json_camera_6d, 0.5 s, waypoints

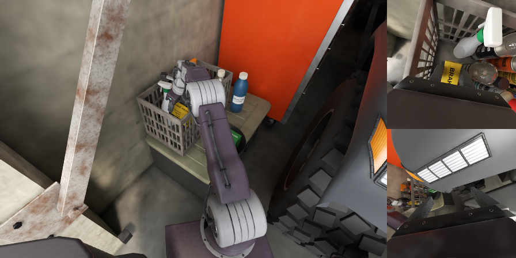R 380 196 255, 17 -4 99, 69 72 -9, 110. L -97 -109 919, -26 42 87, 59 -65 49, 39. Camera 1216, 0 -65 -76
{"right": {"position": [0.380, 0.196, 0.255], "rotation": [0.707, -0.691, -0.147, 0.687, 0.721, -0.089], "gripper": 0.110}, "left": {"position": [-0.097, -0.109, 0.919], "rotation": [-0.765, -0.639, 0.074, 0.587, -0.647, 0.486], "gripper": 0.039}}

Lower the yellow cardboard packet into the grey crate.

{"right": {"position": [0.381, 0.196, 0.255], "rotation": [0.708, -0.691, -0.147, 0.686, 0.722, -0.088], "gripper": 0.110}, "left": {"position": [-0.096, -0.037, 1.001], "rotation": [-0.783, -0.605, 0.144, 0.590, -0.647, 0.483], "gripper": 0.035}}
